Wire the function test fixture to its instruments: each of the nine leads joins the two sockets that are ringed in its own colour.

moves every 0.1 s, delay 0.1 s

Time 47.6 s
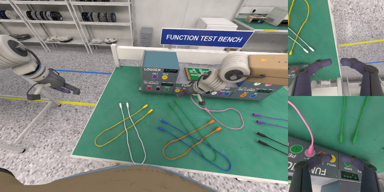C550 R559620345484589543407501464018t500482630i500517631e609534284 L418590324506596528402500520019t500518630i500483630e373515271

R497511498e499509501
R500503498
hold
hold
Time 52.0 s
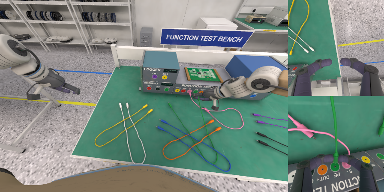C550 R586626344481588544404475509007t500488629i500511630e626542270 L417590324506596528402500520019t500518630i500483630e373515271

R501500511
R500499508
R501499507
R501499505
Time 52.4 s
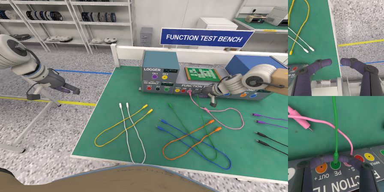C550 R587627350481587545404474509007t500488629i500511630e623543273 L417590324506596528402500520019t500518630i500483630e373515271

R500499505
R501498505
R501498505t500510494i500484490
R501498506t500511493i500481488
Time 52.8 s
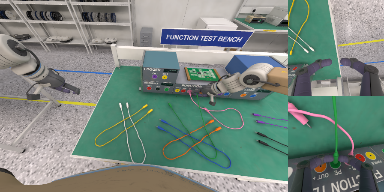C550 R587627352481587545404474509007t500488629i500511630e622543274 L417590324506596528402500520019t500518630i500483630e373515271

R501498505t500513491i500479485
R501497506t500515490i500477483
R502497507t500517489i500474480
R502497508t500517488i500473479
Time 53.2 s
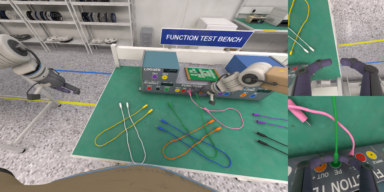C550 R587627353481587544404474509007t500488629i500511630e621543276 L417590325506596528402500520019t500518630i500483630e373515271

R502497508
R502496509
R502496510
R501498508
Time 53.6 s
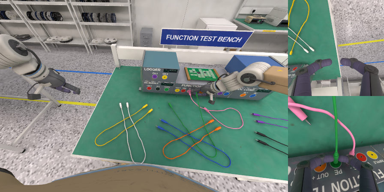C550 R587627355481587545404474509006t500488629i500511630e620543277 L418590325506596528402500520019t500518630i500483630e373515272

R501498506
R501498504
R501497501
hold
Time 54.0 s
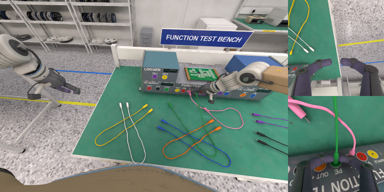C550 R587627355481587545404474509007t500488629i500512630e620544277 L418590325506596528402500520019t500518630i500483630e373515272

hold
hold
R500498500t500509494i500485491
R500498499500500500500t500500499i500499500
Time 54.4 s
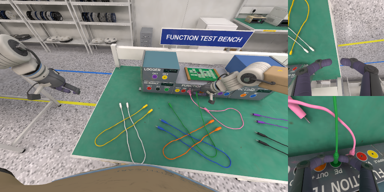C550 R587627354481587545404474509006t500488629i500511630e620543276 L417590325506596528402500520019t500518630i500483630e373515271

R500498498t500498500i500502500
R500497498t500496500i500504500
R501495498t500496500i500504500
R501493497
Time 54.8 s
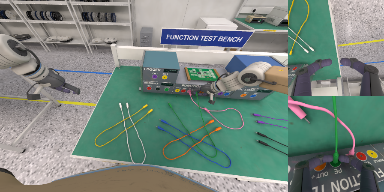C550 R587627354481587545404474509012t500485629i500514630e621543275 L417590324506596528402500520019t500518630i500483630e373515271

R500489491i500502500
R496484485501498499500t500499501i500502500
R486476476501494496500
R473470471502489494500e503479495
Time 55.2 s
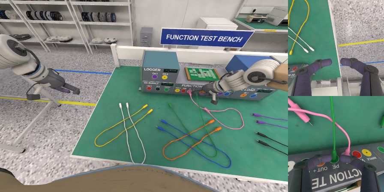C550 R586622350481587545403476507018t500482629i500517630e623541273 L417590324506596528402500520019t500518630i500483630e373515271

R457475474502486492500e491480507
R443485480502484491500e476484521
R436495486502484491500e463489531
R437502490502484491500
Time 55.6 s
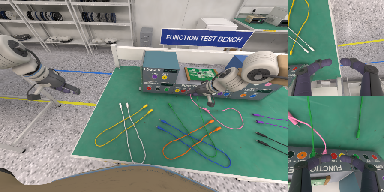C550 R567614341482588545402487486019t500482630i500517630e620533275 L417590324506596528402500520019t500518630i500483630e373515271

R445511492502486492500
R456520494502488493500
R475524496501491496500
R490522497501495498500
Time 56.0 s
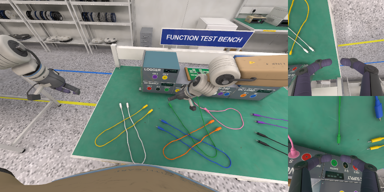C550 R546620338484589544405499468019t500482630i500517630e604534287 L418590324506596528402500520019t500518630i500483630e373515271

R499514498
R501504499500499500500
hold
hold
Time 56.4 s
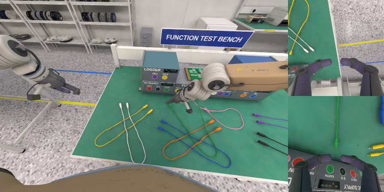C550 R544625338484589543407500464019t500482630i500517630e601538289 L418590324506596528402500520019t500518630i500483630e373515271

R500509499500501500500
R500520500500502500500
R500525500e493517503
R501524499501502501500e494514502
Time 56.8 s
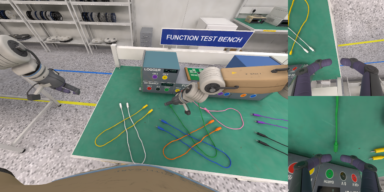C550 R544631338485589543406500466019t500482630i500517630e600541289 L418590324506596528402500520019t500518630i500483630e373515271

R501519499e496513501
R501513499500500500500e497510501
R501507499e499508500
Re499504500
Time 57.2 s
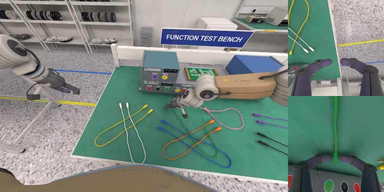C550 R544638338485589543406500467018t500482629i500517630e598546290 L418590324506596528402500520019t500518630i500483630e373515271

R501500498i500500501
Rt500499501
Rt500504501i500496501
hold
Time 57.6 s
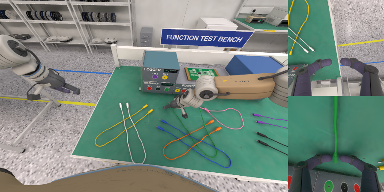C550 R544639338485589543406500467018t500482629i500517630e598547290 L418590324506596528402500520019t500518630i500483630e373515271

Rt500504501i500496501
R501500499t500503501i500496501
Rt500498500i500500501
Rt500505496i500489494
Rt500512492i500480486
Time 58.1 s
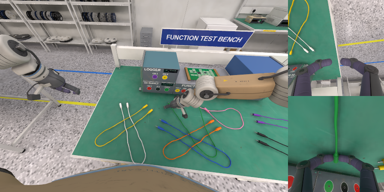C550 R544638338485589543406500467009t500487630i500513631e599547290 L418590324506596528402500520019t500518630i500483630e373515271

Rt500517488i500474480
Rt500515491i500478484
Rt500516489i500475481
hold
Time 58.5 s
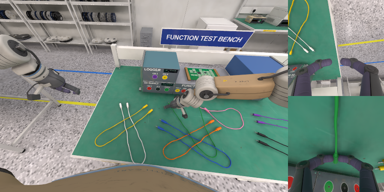C550 R544639338485589543406500467007t500487628i500511629e598547290 L418590324506596528402500520019t500518630i500483630e373515271

Rt500518489i500473481
Rt500515491i500477485
R501497499i500478485
R500495499t500516489i500475482
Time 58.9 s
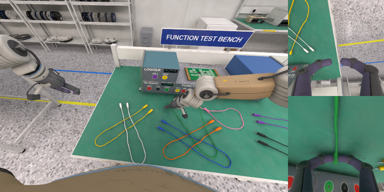C550 R544639338485589543406500467006t500488629i500511630e598547290 L418590324506596528402500520019t500518630i500483630e373515271

R500489499t500515490
R500482499500501500500t500512492i500480487
R501477499499505500500t500509495i500485491
R500473499498510500500t500508496i500487493
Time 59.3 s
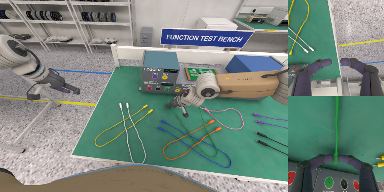C550 R544635338485589543406500467006t500488629i500511630e599544290 L418590324506596528402500520019t500518630i500483630e373515271

R496465501496517500500
R492463504495522500500t500509494i500485491e468475509
R486482508495523499500t500511493i500482489
R483503512496521499500t500513491i500480486
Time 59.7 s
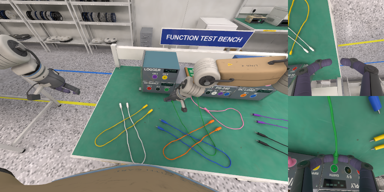C550 R543622339494591541401499488006t500488629i500511630e592536292 L417590324506596528402500520019t500518630i500483630e373515271

R488516511498514499500t500512492i500480487
R496515509500507499500t500513492i500480486
R500508504t500512492i500480487
Rt500509495i500486491
